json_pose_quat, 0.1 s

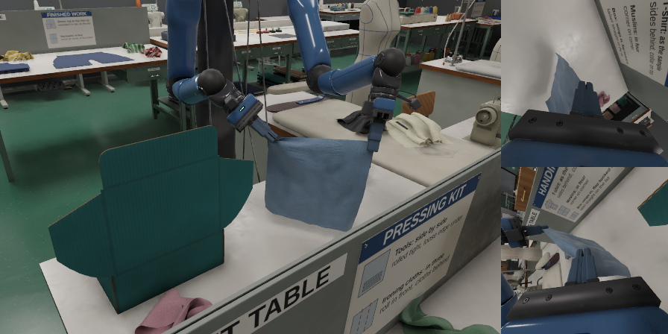R 429 -162 319, 73 40 -55, -7 -76 -65, 2. L 620 27 316, 22 -37 -90, 64 -65 42, 2. Base. Camera 1158 -789 724, -70 54 -46, 60 80 3
{"right": {"position": [0.429, -0.162, 0.319], "rotation": [0.304, -0.866, 0.168, -0.361], "gripper": 0.002}, "left": {"position": [0.620, 0.027, 0.316], "rotation": [0.216, 0.906, 0.361, 0.035], "gripper": 0.002}, "base": [0.000, 0.000, 0.000]}

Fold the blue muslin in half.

{"right": {"position": [0.429, -0.165, 0.318], "rotation": [0.294, -0.866, 0.167, -0.367], "gripper": 0.000}, "left": {"position": [0.639, 0.004, 0.315], "rotation": [0.217, 0.925, 0.312, 0.025], "gripper": 0.000}}
